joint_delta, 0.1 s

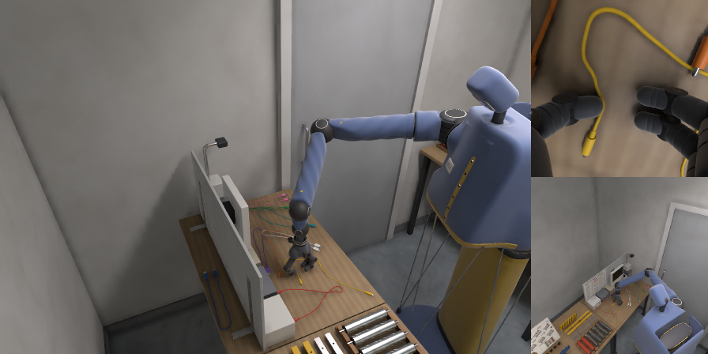R joints 85 19 -115 89 -63 -3 -47, 763 -26 4, -1 2 -100, -89 -45 0, 34, tips 0 -29 159, 15 27 160, -15 28 160. Torso joints 809. Base. Camera 956 1218 1389, -3 -83 -56, -100 6 -3

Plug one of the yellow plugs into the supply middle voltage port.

R504502502504496502502500t500500500i500501500m500500500 B500500500
